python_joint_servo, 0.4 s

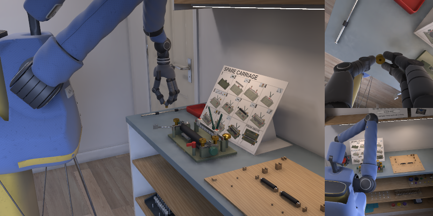R joints 132 1 -118 115 -48 28 -111, 568 162 118, 0 0 -100, 70 -71 0, 15, tips 0 -19 176, 15 19 177, -15 17 178. Torso joints 587. Base. Camera 323 -1454 597, 13 94 -30, 99 -15 -5
arm.servo_j([2.312, 0.018, -2.060, 2.007, -0.844, 0.482, -1.932])
arm.gripper.move(0.015)
arm.move_thumb(0.000, -0.019, 0.176)
arm.move_index(0.015, 0.019, 0.177)
arm.move_middle(-0.015, 0.017, 0.178)
torso.move(0.587)
base.move(0.000, 0.000, 0.000)

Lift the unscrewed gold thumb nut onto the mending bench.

arm.servo_j([2.262, -0.059, -1.984, 1.953, -0.888, 0.477, -1.628])
arm.gripper.move(0.000)
arm.move_thumb(0.000, -0.016, 0.176)
arm.move_index(0.015, 0.017, 0.176)
arm.move_middle(-0.015, 0.017, 0.177)
